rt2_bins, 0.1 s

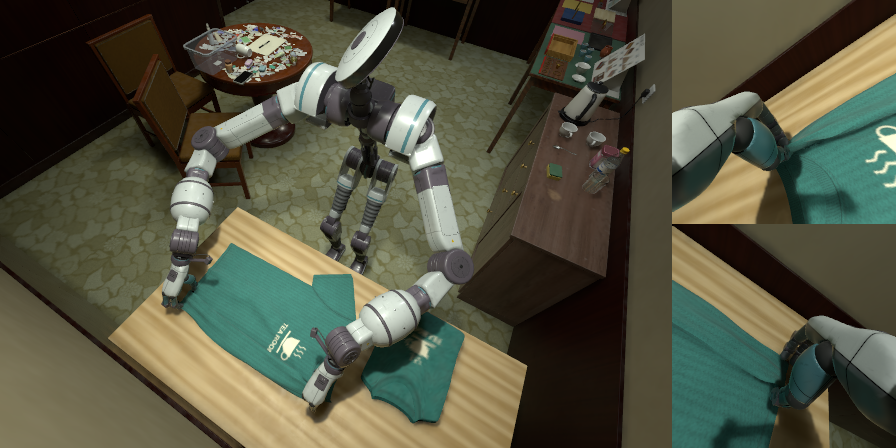R 859 -308 837, 1 0 -100, 100 -2 1, 56, tips 21 19 153, 30 96 154, 6 96 155. L 887 301 859, 0 1 -100, -100 0 0, 0, tips 20 -51 152, 25 -71 154, 5 -68 153. Base. Camera 985 370 2012, -51 -24 -83, -49 87 5

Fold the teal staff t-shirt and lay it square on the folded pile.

0 128 128 131 128 128 128 134 128 128 128 128 128 128 128 128 128 128 128 128 128 128 128 255 128 128 128 128 128 128 128 128 128 128 128 128
